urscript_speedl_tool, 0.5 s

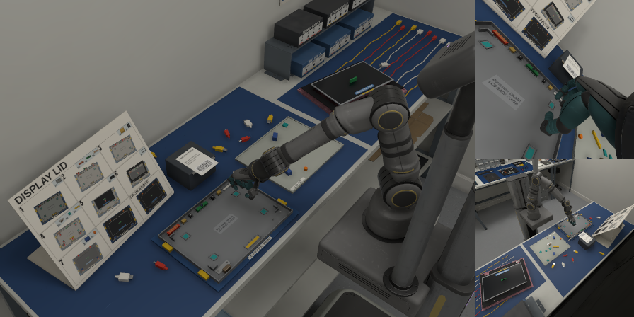R 12 1093 1023, 1 100 0, -74 0 68, 18, tips 14 18 91, 14 61 92, 5 37 62. Base. Camera 1169, 0 68 73, 100 0 0

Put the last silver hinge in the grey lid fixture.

speedl(in_tool([-0.002, -0.004, -0.002, 0.00, 0.00, 0.00]), a=5)
rq_move(196)
set_thumb([0.000, 0.000, 0.000])
set_index([0.000, 0.000, 0.000])
set_middle([0.000, 0.000, 0.000])
set_base([-0.159, -0.196, -0.015])
